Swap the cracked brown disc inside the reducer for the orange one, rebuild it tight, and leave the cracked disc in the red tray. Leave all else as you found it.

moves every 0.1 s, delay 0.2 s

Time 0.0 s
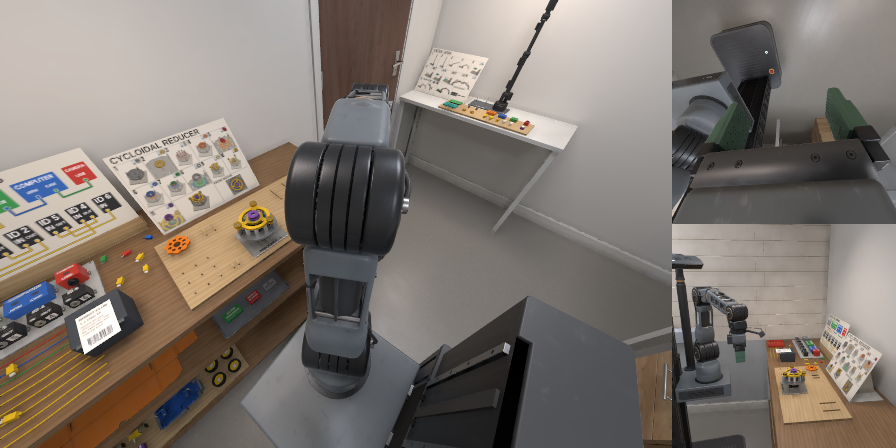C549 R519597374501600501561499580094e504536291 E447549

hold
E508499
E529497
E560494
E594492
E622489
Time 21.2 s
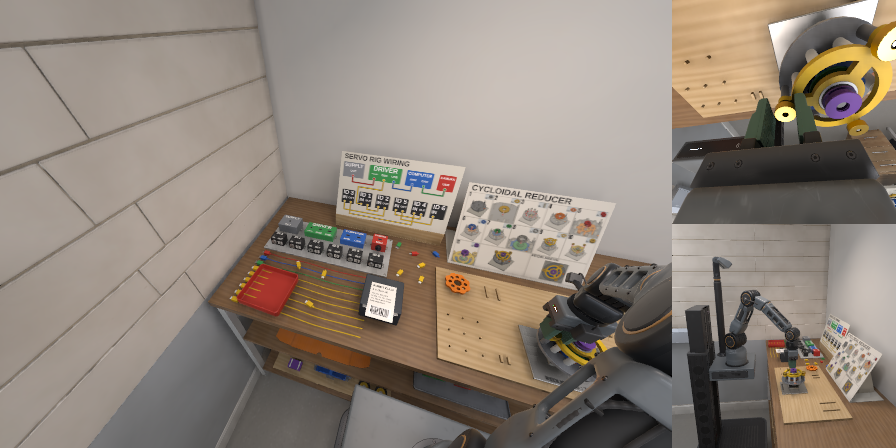C542 R635644311500600499595500470027e579547268 E518542

R492500468
R491500474
R494500493
R501500517
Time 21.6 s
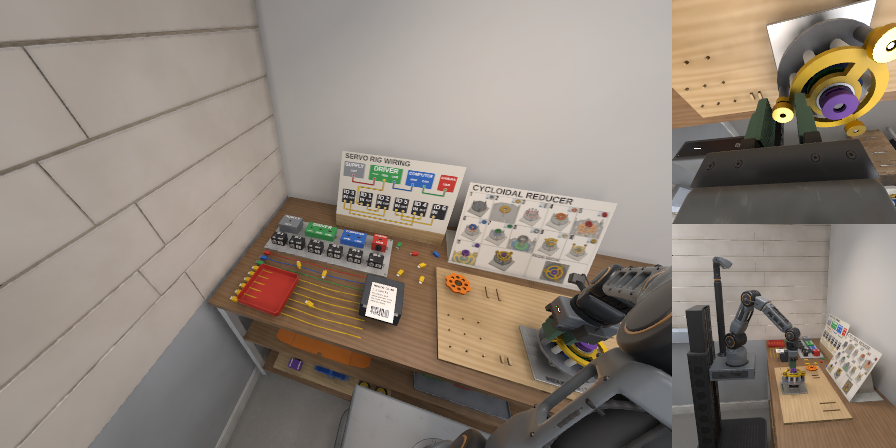C542 R634644307500600500595500470028e578546266 E518542

R508499531
R510500524
R507500507
R500500491
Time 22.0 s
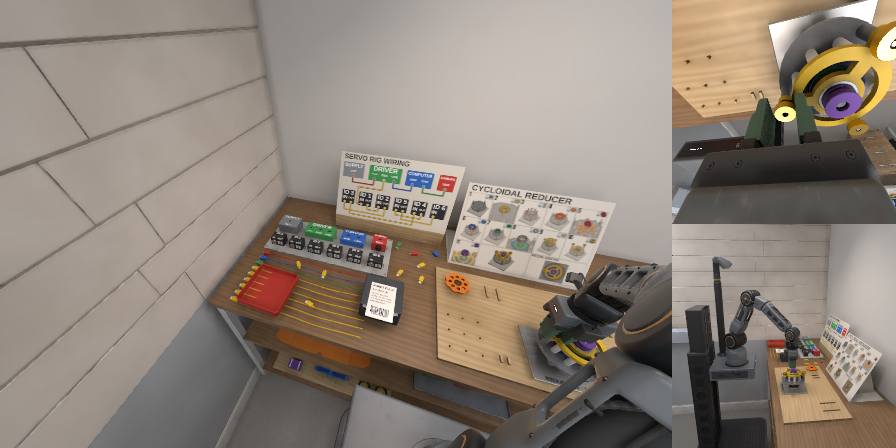C542 R635644313500600500595500470027e580548269 E518542

R494500485501500500496
R495500488
R498499495500500500496
hold
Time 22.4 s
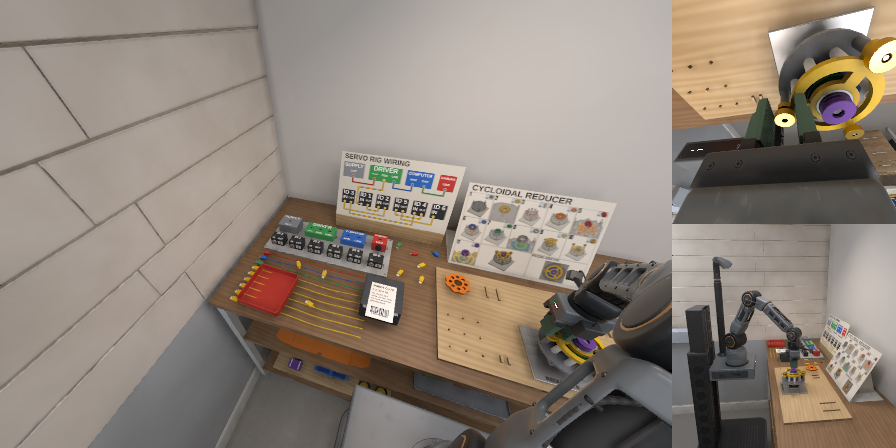C542 R635644310500600500595500470027e578547267 E518542

R500500500500499500496
hold
R500500500500496500496
R500499500500476500500
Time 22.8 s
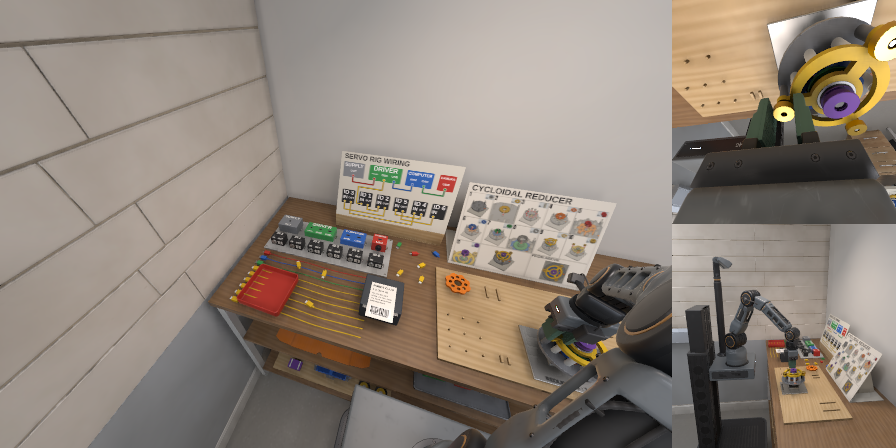C542 R635644309500600500596500471024e578547267 E518542

R500498500500458500500
R500498500500468499500
R500499500500488499500
hold
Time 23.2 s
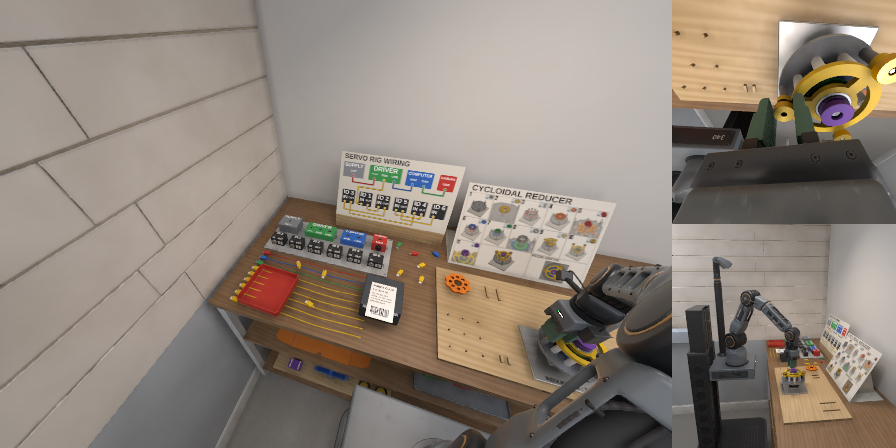C542 R635643309500600500600500510024e578546266 E518542

hold
R500494500
R500489501500502500500
R496484508500509500500
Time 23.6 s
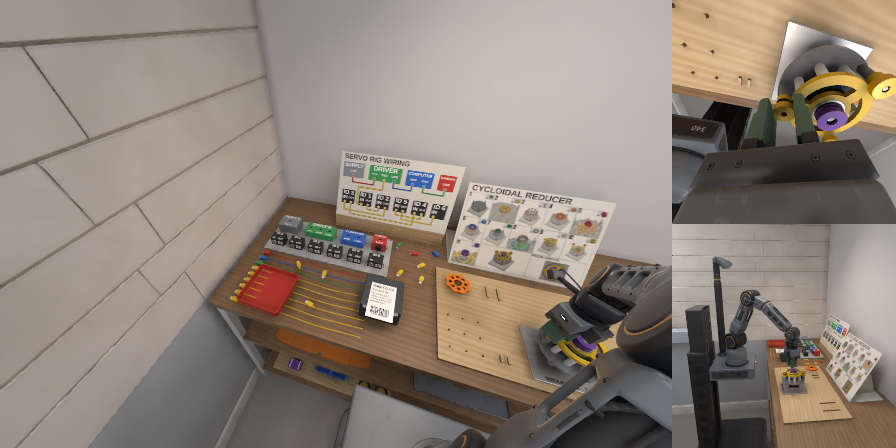C542 R634643309501600500599499514024e577546266 E518542

R491484516500518501500
R486492527500530500500
R482503535500539500500
R480516538500543500500
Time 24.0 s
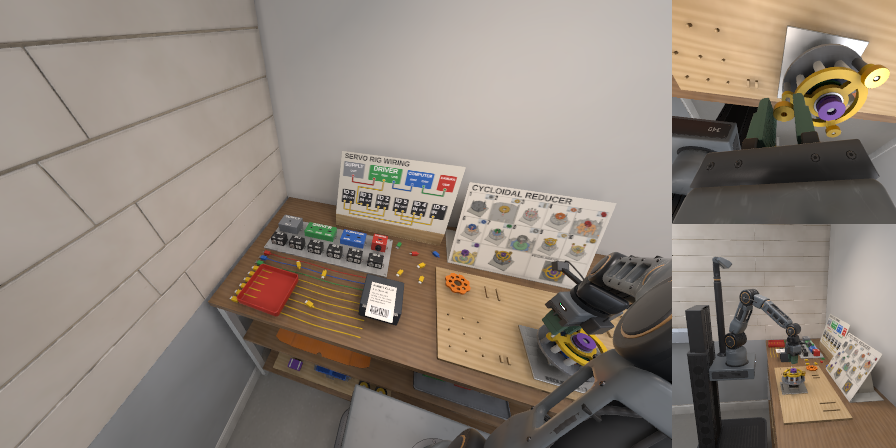C542 R632637314500600500600500494024e575545267 E518542

R480526536500542500500
R484538529500534500500
R489546521501524500500
R494548512501514500500
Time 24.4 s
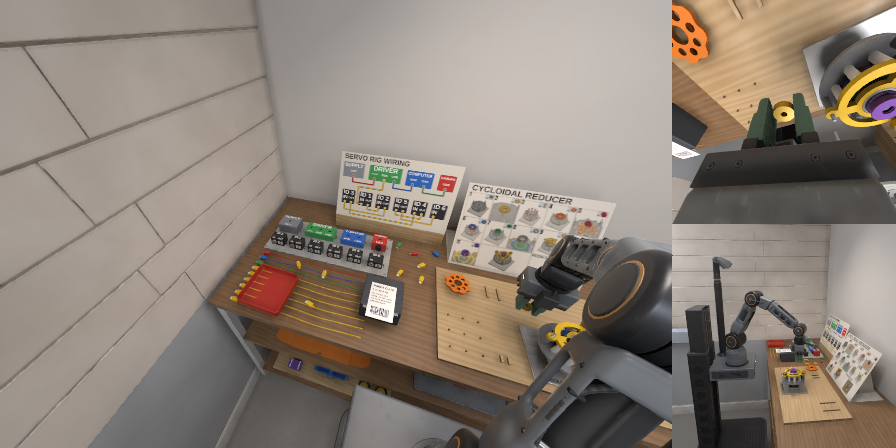C542 R625643328501600499582499443024e576549274 E518542

R497544505501507500500
R499534501500503500500
R500522500
R500514500
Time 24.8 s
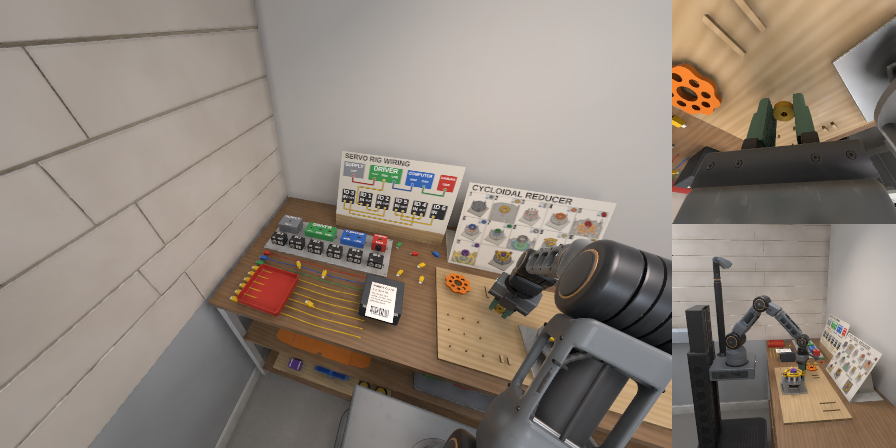C542 R621664334500600500566500425024e582558286 E518542

R500510500
R500505500
hold
hold
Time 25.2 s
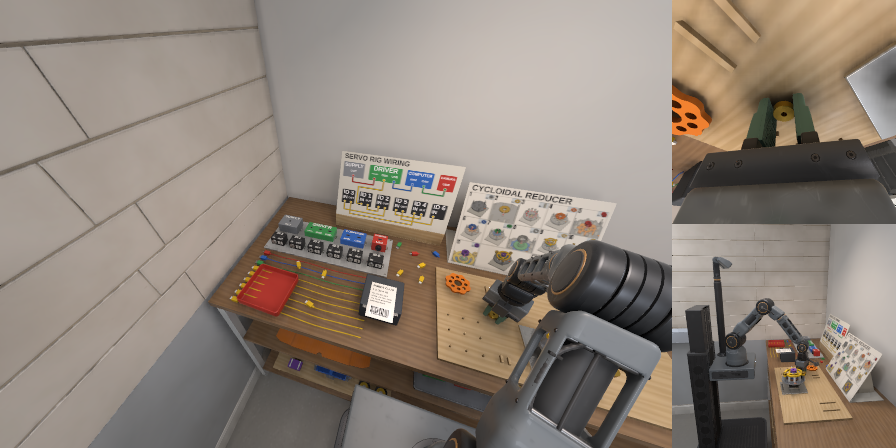C542 R621670334500600500566500425024e584560288 E518542

R500500500500500500510
R500500500500500500507
hold
hold
hold
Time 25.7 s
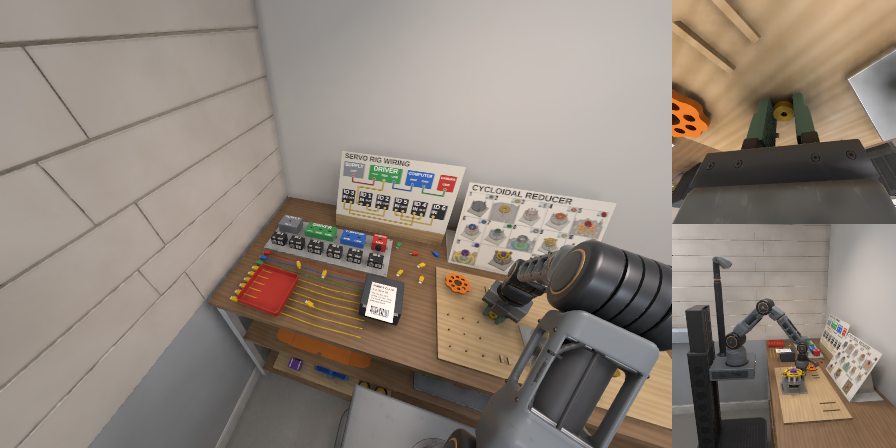C542 R621670334501600500566500425024e584560288 E518542

hold
R500495500
R500484500
R501471499500501500500
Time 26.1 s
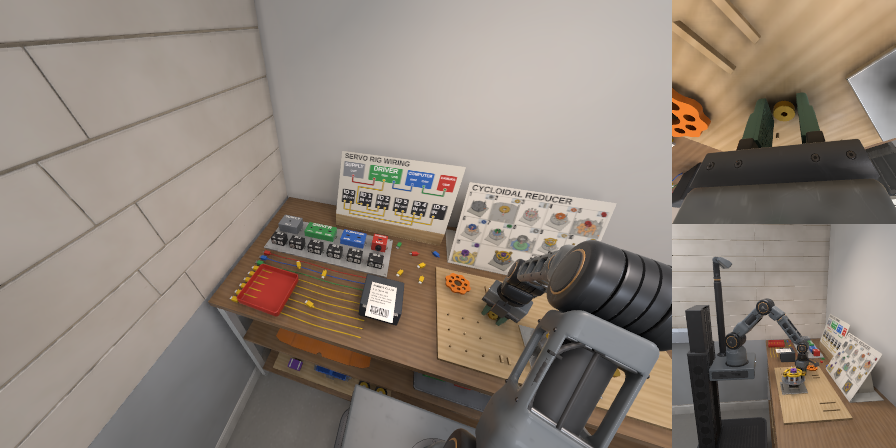C542 R621670334500600500566500425031e584560288 E518542

R502459497500502500500
R506452492500507500500
R510448486500513500500
R517452477500520500500
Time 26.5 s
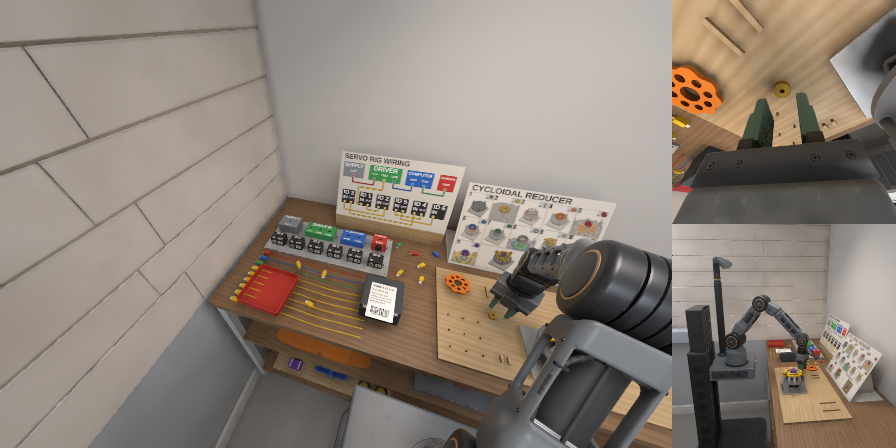C542 R623653333501600500562500421031e579553280 E518542

R523460468500528501500
R528472461500535501500
R532482457500539500500
R533491454499541500500
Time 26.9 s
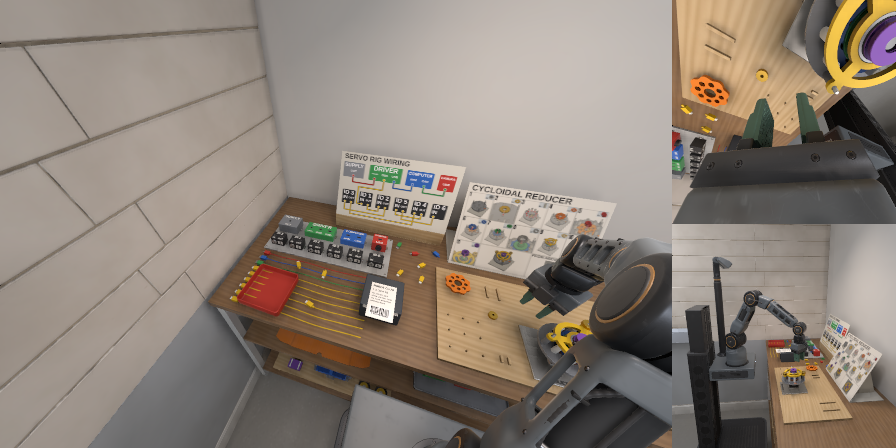C542 R630637322500600501533501406031e576547271 E518542

R534497453499542500500
R533501455499541500500
R531504458499538500500
R524510467499530500500
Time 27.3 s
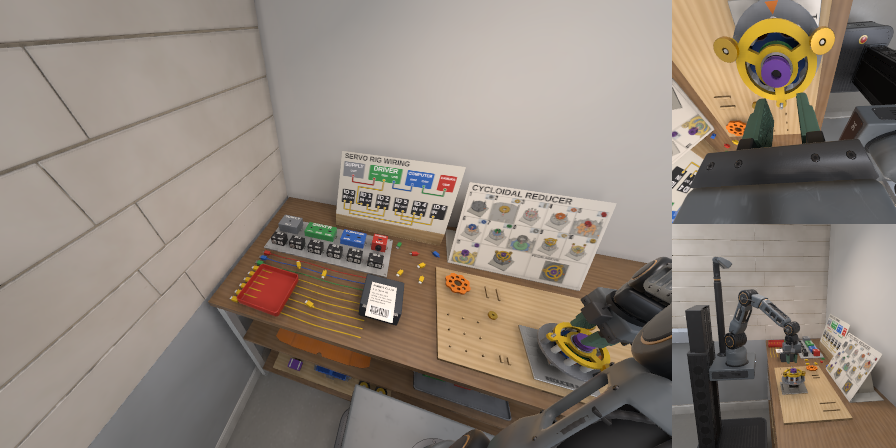C542 R644633302500600501473501404031e578546263 E518542

R514516481499517499500
R506516493500507499500
R501510498
hold
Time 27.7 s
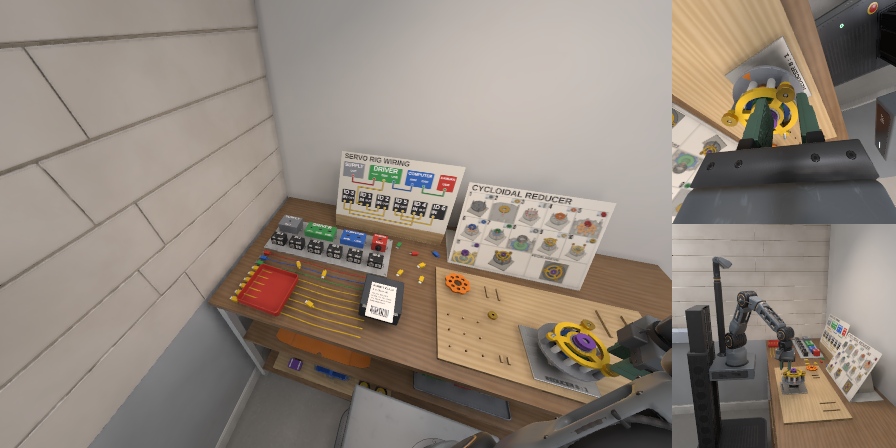C542 R652638290500600500440500420031e584548260 E518542

hold
hold
R500506500
R499512499
R499513499
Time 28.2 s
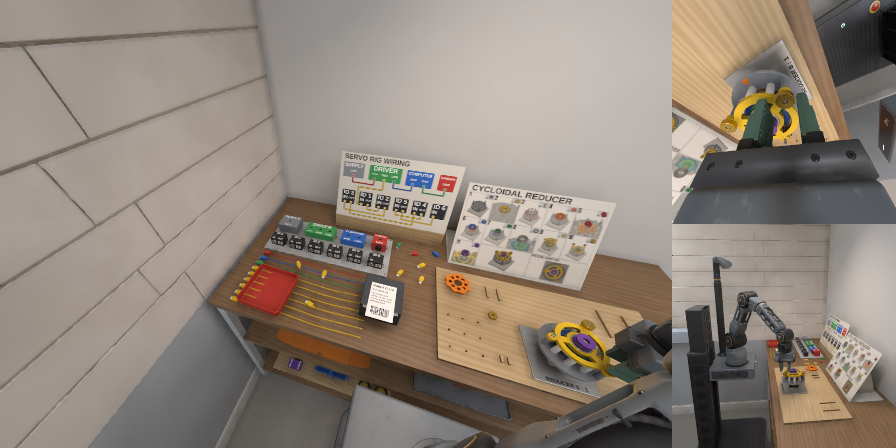C542 R652639290500600500440501420031e585548261 E518542

R500511500500500500469
hold
R500502500
hold
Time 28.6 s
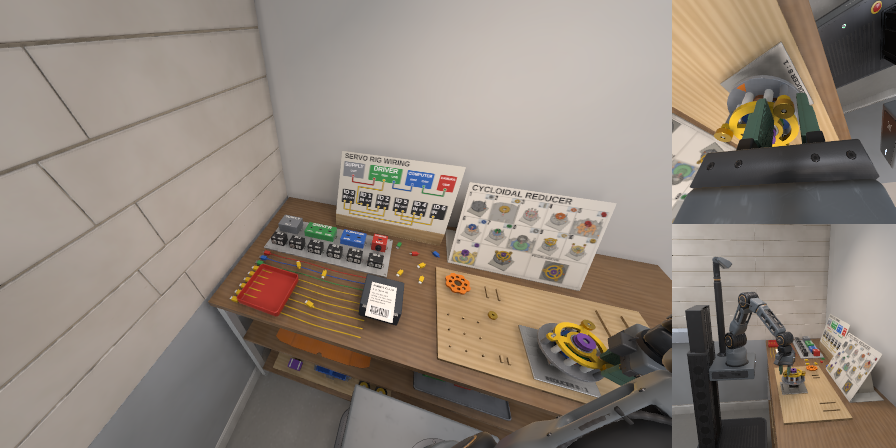C542 R652644290500600500440501420031e586549261 E518542

hold
hold
R500500500500496500500
R500500500500476500500
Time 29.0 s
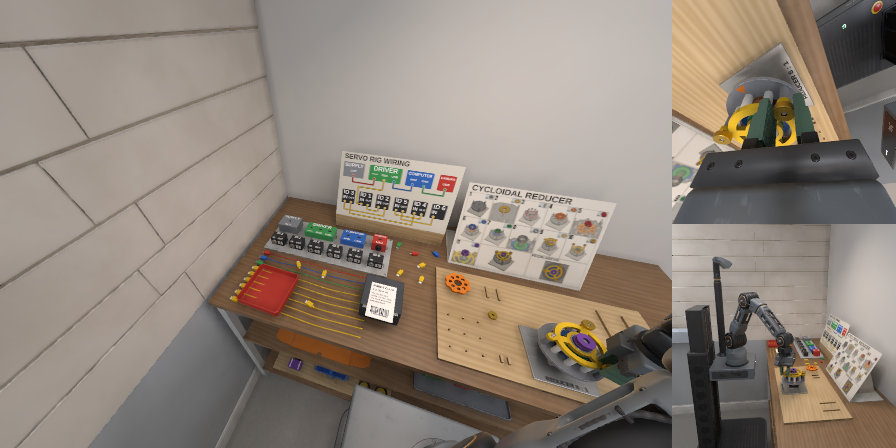C542 R652645290500600500440501420024e586549261 E518542

R500500500500454500500
R500500500500443500500
R500500500500445500510
R500500500500466500503
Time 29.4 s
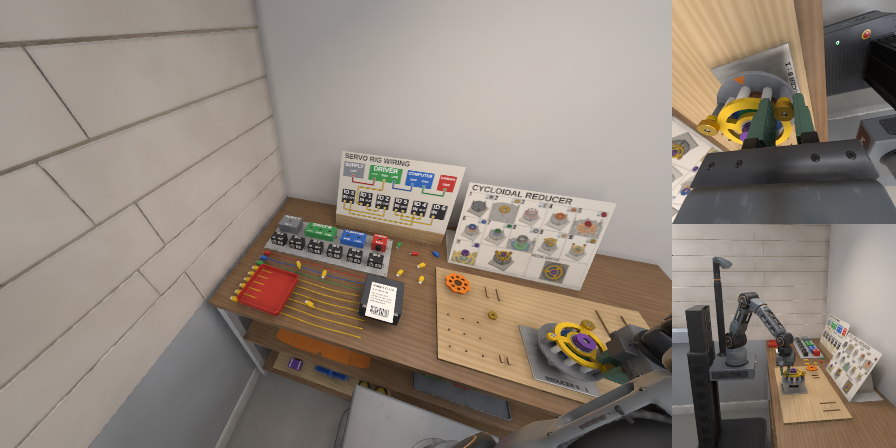C542 R652645290500600500471500404024e586549261 E518542

R500500500500488500500
hold
hold
hold
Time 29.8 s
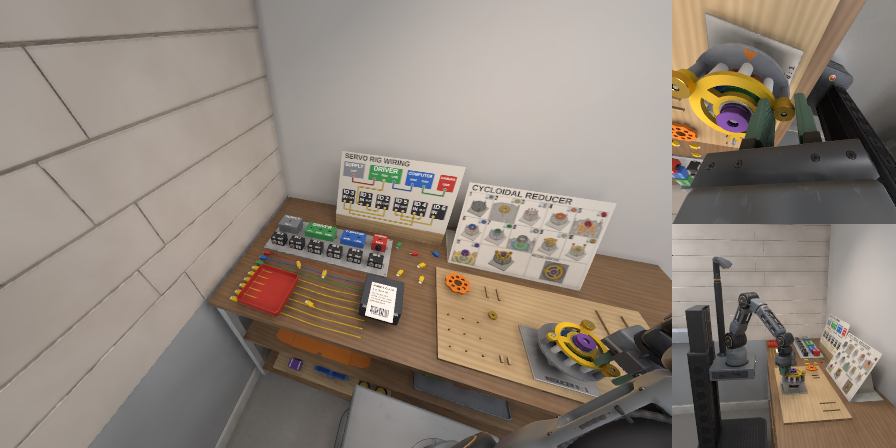C542 R652645290500600500523500403027e586549261 E518542

R499500500
R492500496
R485500494
R487499498
R496500503
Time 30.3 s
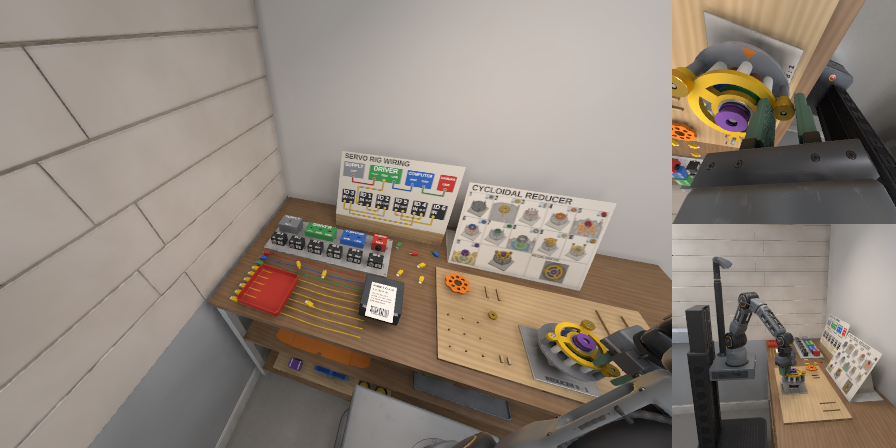C542 R650645289500600500522500402027e584548260 E518542

R516500508
R531500510
R527500505
R509500498
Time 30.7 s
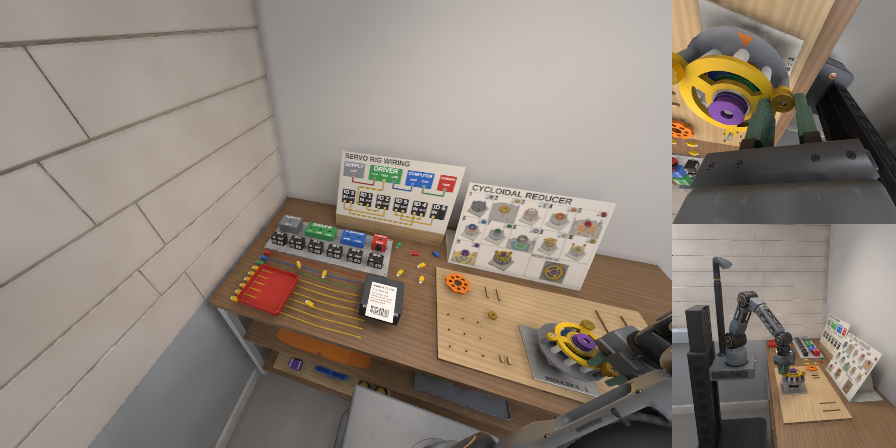C542 R650645290500600500522500402028e586548261 E518542

R484499492
R469499491
R474500495
R492500503
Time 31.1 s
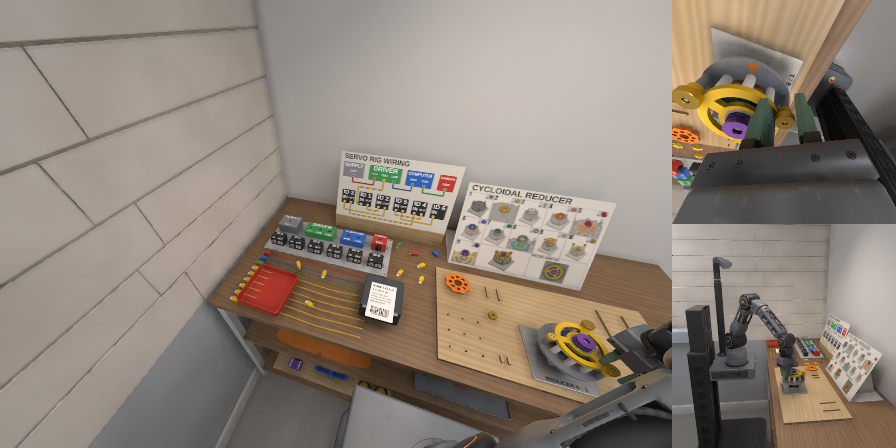C542 R654645290500600500522500402027e587550261 E518542

R516500508
R531499510
R526500505
R510500498501499499500
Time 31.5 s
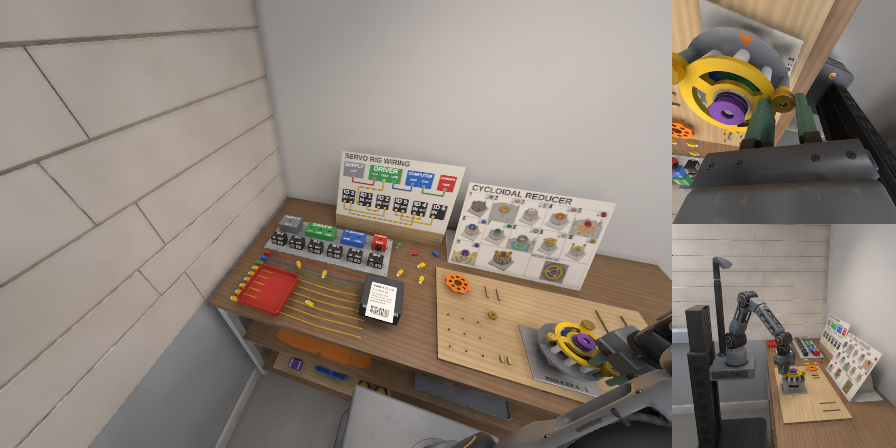C542 R652644290500600500522500402027e588550262 E518542

R485500492
R469499491
R474499495
R492500503
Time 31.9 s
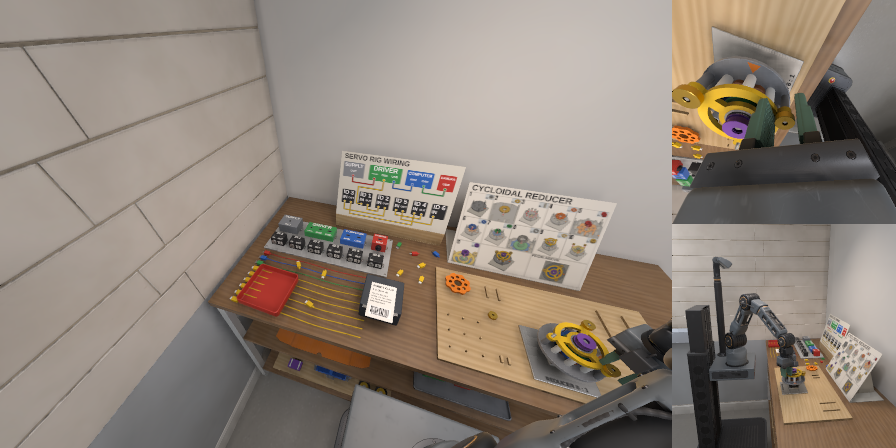C542 R652645289501600500523500403027e584548260 E518542

R516500509
R531500509
R526500505
R509501498
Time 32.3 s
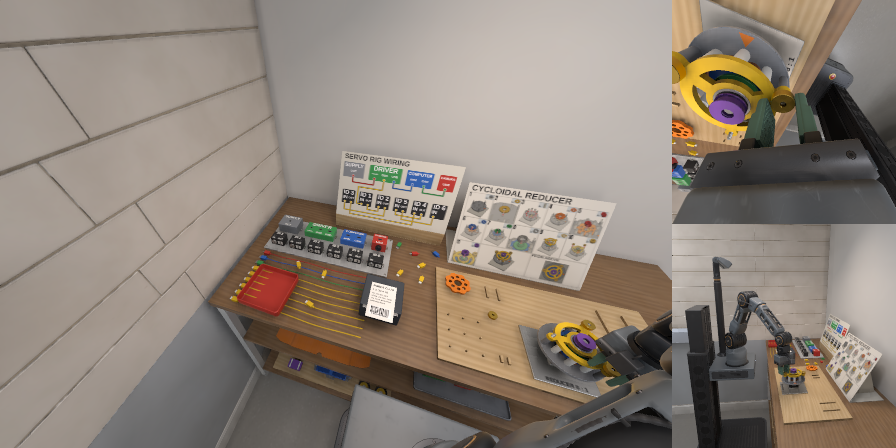C542 R652644290501600500523500403028e588550262 E518542

R484500492
R469499491
R474499495
R492499503
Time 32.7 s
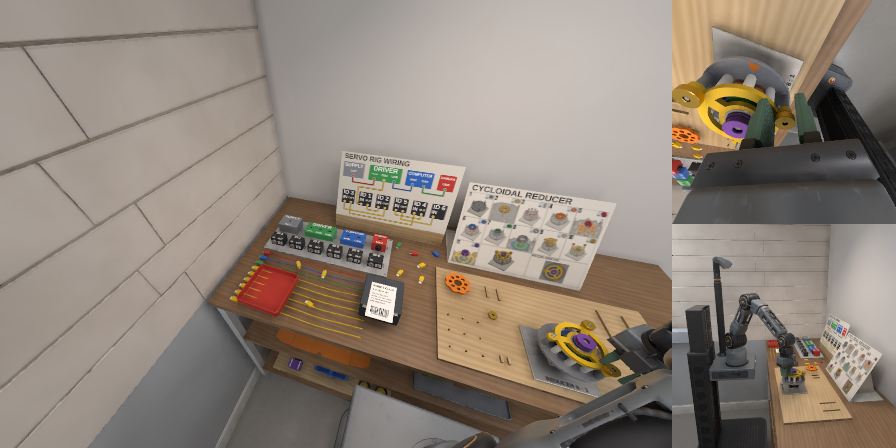C542 R652644289501600500523500403027e584548260 E518542

R516500509
R531500510
R526500507
R511501502
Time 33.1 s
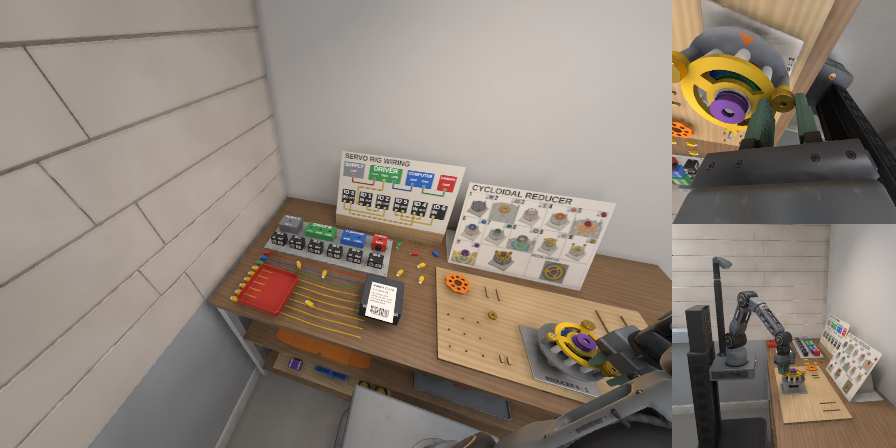C542 R652644290500600500523500403028e588550262 E518542

R502500499
hold
hold
hold
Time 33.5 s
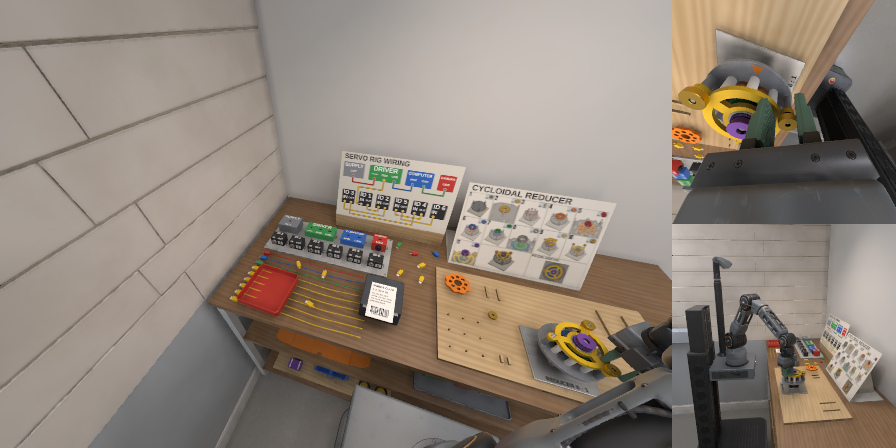C542 R657644291500600500523500403027e589551262 E518542

R500500498
R498500496
R483500493
R468500491
R473500495
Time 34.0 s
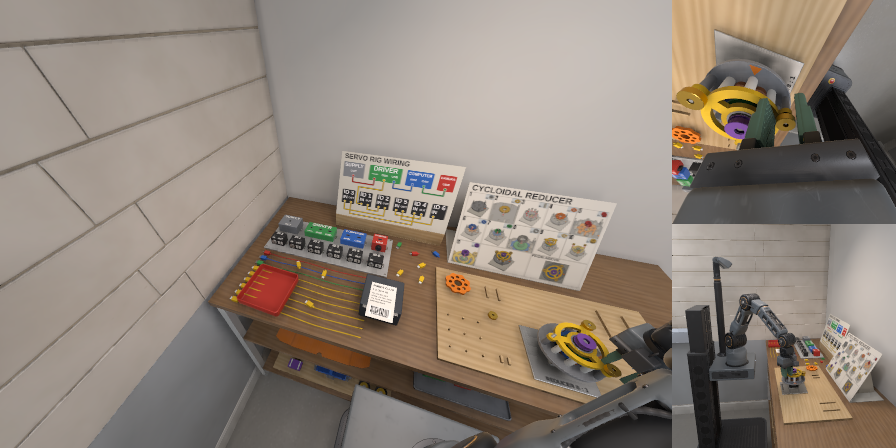C542 R656644290501600500523500403027e587549261 E518542

R492500503
R516500508
R531500509
R526500505
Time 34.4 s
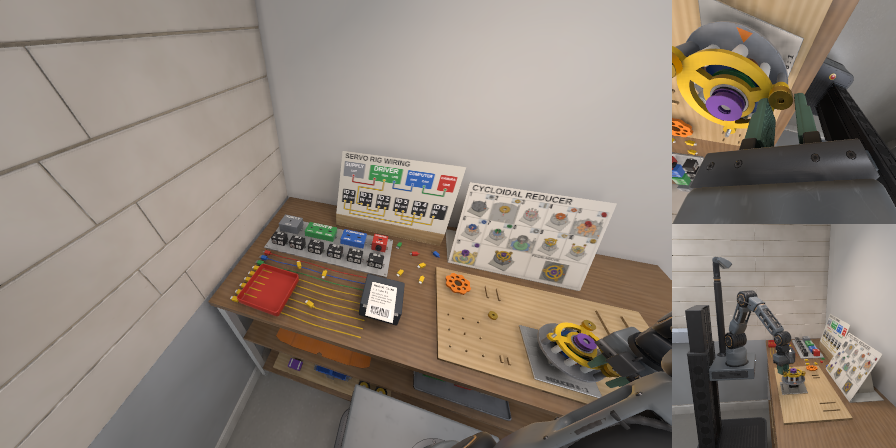C542 R649644289501600500523500403027e585548261 E518542

R509500498
R484500492
R469500491
R474500495
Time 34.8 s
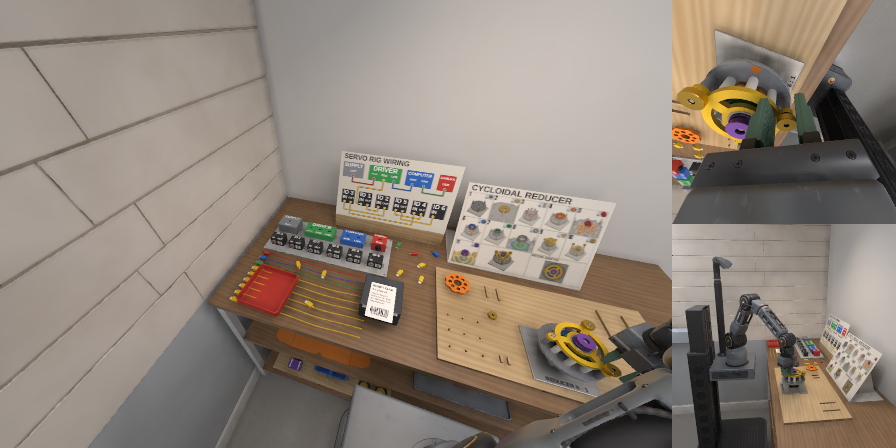C542 R656644290501600500523500403027e587550261 E518542

R491500502
R516500508
R531499509
R526499505
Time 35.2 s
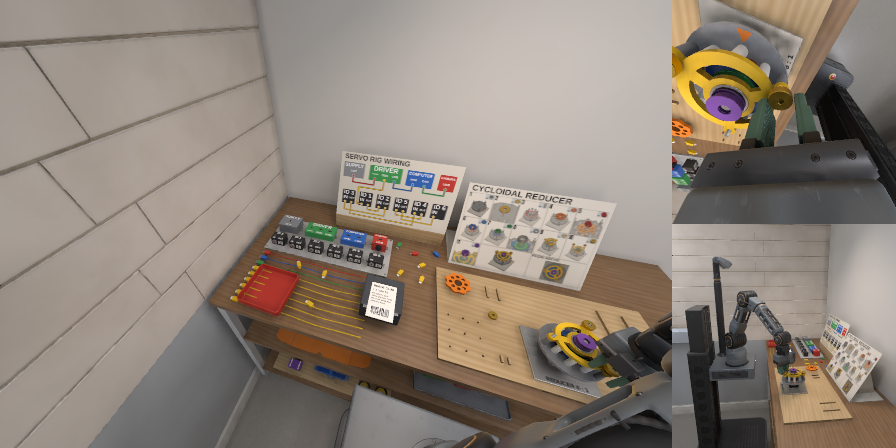C542 R648644289501600500523500403027e583547260 E518542

R509500498
R484500492
R469500491
R474500495
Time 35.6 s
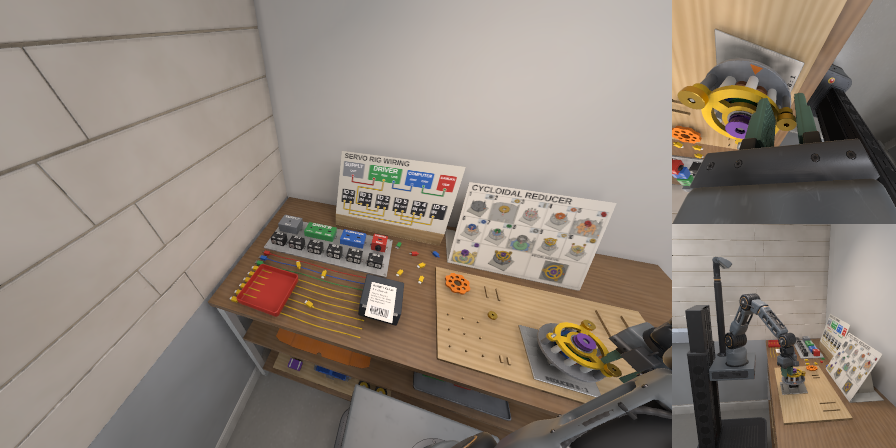C542 R656644290501600500523500403027e587549261 E518542

R491500502
R515500508
R531500510
R527500505
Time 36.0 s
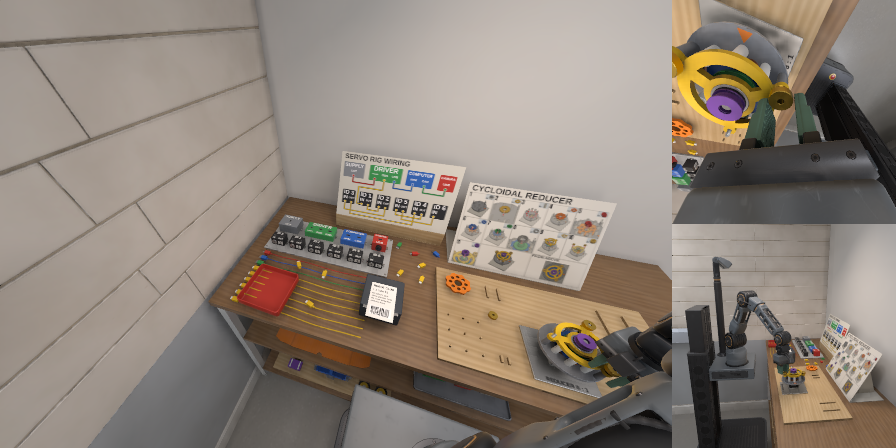C542 R648644289501600500523500403027e583547260 E518542

R509500498
R484500492
R469500491
R474500495
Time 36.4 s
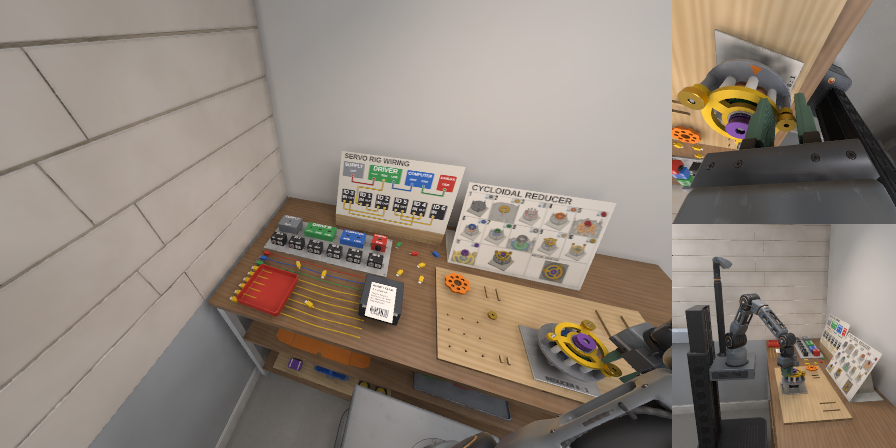C542 R656644290500600500523500403027e589551262 E518542

R491499503
R516500509
R531500509
R526500504
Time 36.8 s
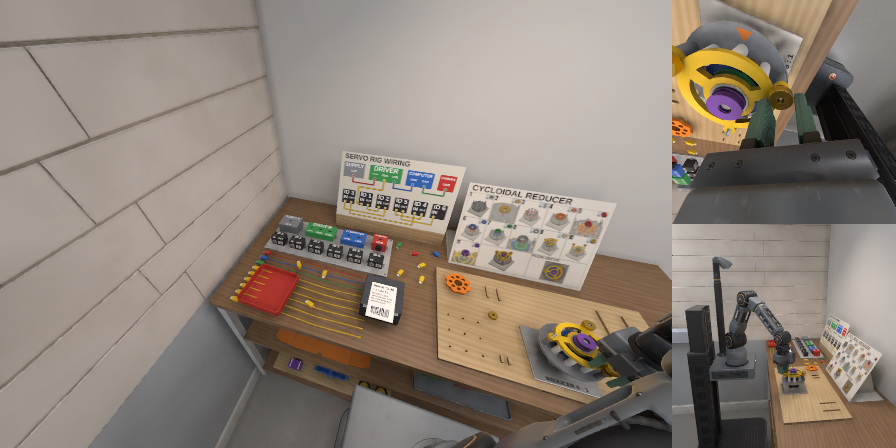C542 R648644289501600500523500403027e583547260 E518542

R510500498
R492500495
R484500497500500500496
R487500499
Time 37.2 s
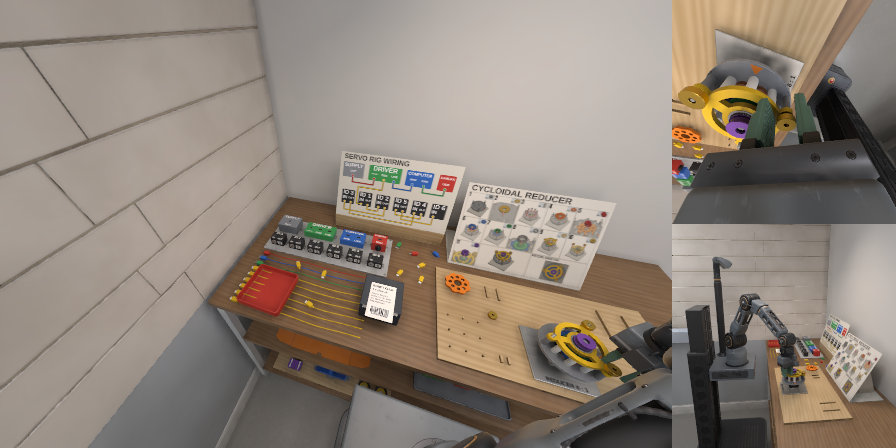C542 R657644290500600500523500403027e589551262 E518542

hold
R500500500
hold
R500500500500500500496
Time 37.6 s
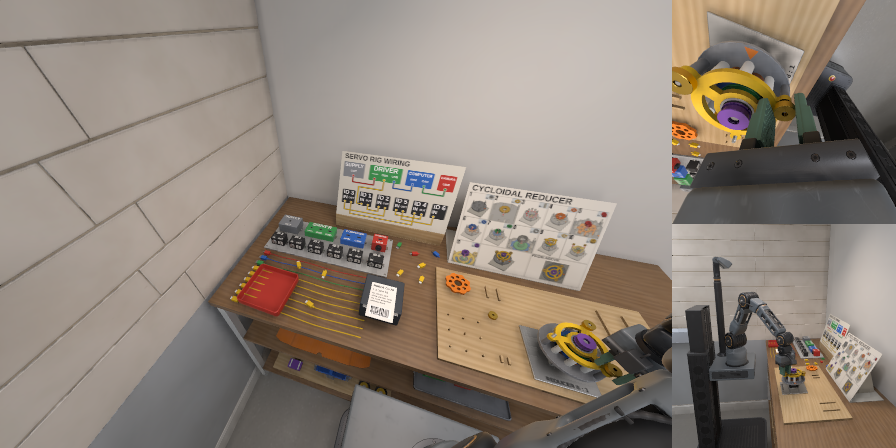C542 R652644290501600500523500403026e586549261 E518542

hold
R500500500500500500496
R500499500500496500500
R500498500500476500500
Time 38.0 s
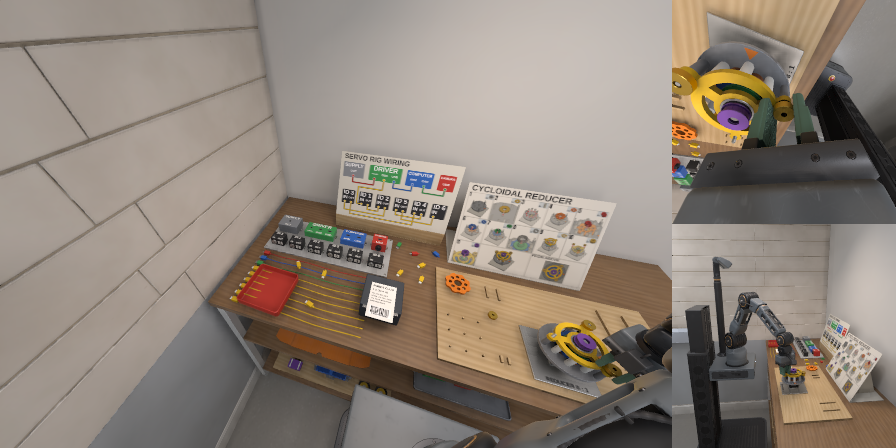C542 R652644290500600500523500403023e586549261 E518542

R500498500500458500500
R500499500500468500500
R500499500500488500500
hold
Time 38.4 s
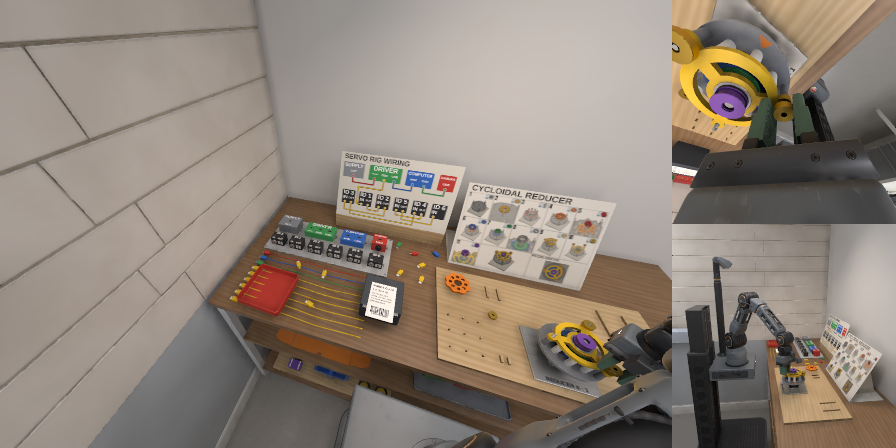C542 R652643290500600500560500420023e586549261 E518542

hold
R500495500
R501488501
R508480505500497500500
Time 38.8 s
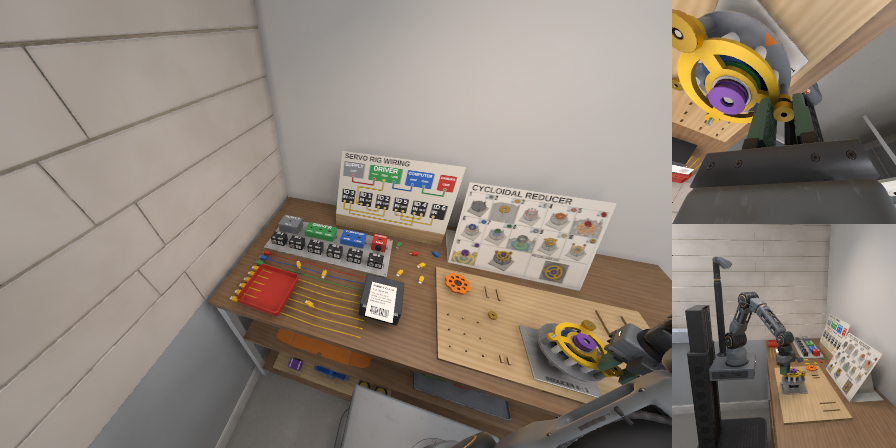C542 R652642290500600500562500421023e585548261 E518542

R517477510500492500500
R531485518500486500500
R543496524500481500500
R549507528500479500500
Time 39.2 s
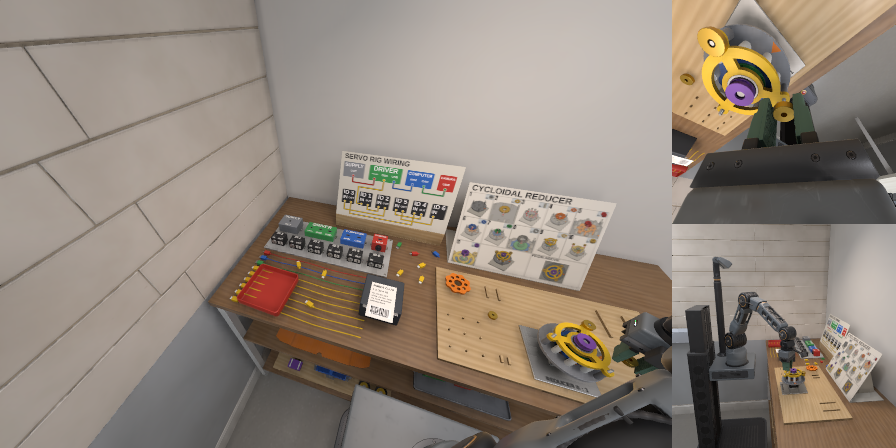C542 R660634294500600500570500429023e589550263 E518542

R548514528501479500500
R544525526501480499500
R539536522500483499500
R530546517500487499500
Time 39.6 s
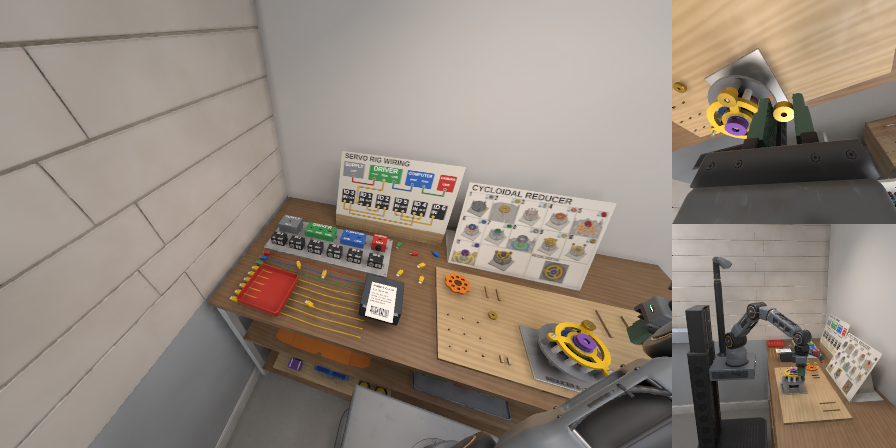C542 R678638304499600500587500450023e602563269 E518542

R521551512501491499500
R512548507501495499500
R505542503500497499500
R501532501
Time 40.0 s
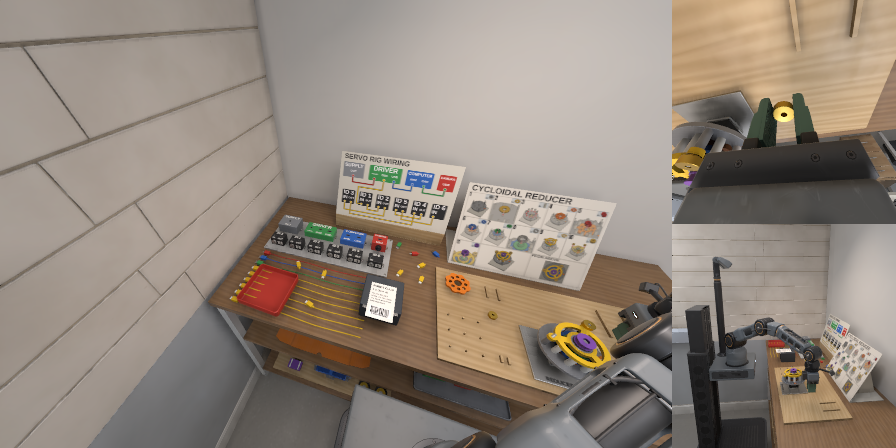C542 R689658310500600500594500466023e614583276 E518542

R500523500
R500511500
R500503500
hold
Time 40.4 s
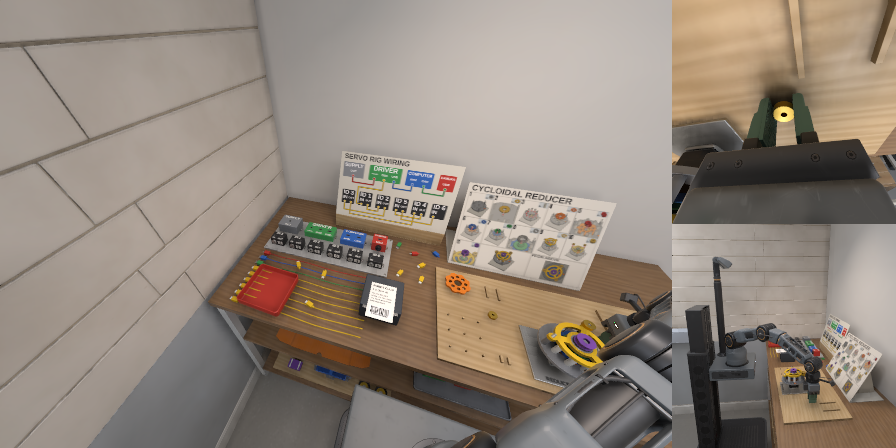C542 R690670311501600500595499468023e617591277 E518542

hold
R500500500500500500510
R500500500500500500508
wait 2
R500497499
